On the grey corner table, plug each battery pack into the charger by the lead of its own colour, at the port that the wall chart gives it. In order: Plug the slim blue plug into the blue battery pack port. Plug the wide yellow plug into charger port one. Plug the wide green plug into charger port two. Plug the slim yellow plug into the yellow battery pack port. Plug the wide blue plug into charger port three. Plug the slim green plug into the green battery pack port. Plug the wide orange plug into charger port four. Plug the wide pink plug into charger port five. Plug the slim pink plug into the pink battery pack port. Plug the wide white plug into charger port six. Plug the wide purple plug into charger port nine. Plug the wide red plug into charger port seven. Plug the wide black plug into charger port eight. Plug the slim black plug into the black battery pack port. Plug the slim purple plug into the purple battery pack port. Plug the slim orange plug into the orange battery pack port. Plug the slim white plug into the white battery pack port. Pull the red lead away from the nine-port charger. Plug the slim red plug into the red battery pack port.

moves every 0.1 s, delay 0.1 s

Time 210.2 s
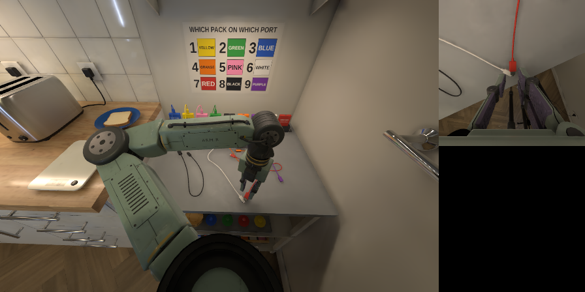C545 R527612313496600493585500447024e440562310 E501545

R504507505498500504500
R508514509497499507500
R511518511496499508500
R509517509496499508500
R505514505498500505500
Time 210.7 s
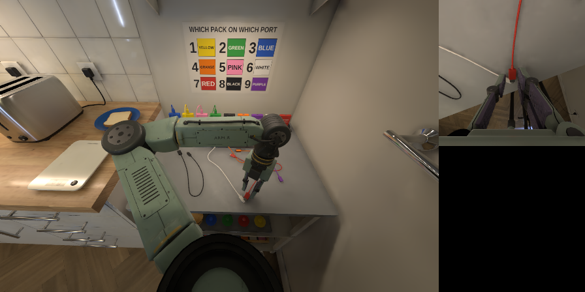C545 R530618316487598488585505448024e447562316 E501545

R501512502
R499510499e498501499
R499509499
R500506500
R500504500
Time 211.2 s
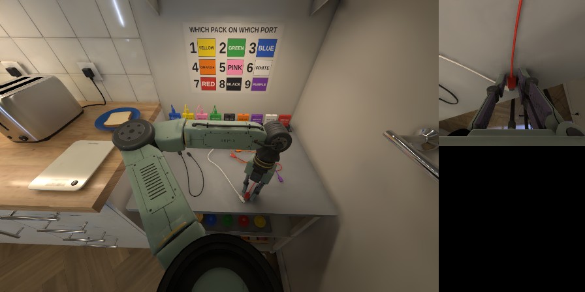C545 R530624317484598487585507448024e450563319 E501545

R500502500
hold
hold
R500502500500500500476
hold
hold
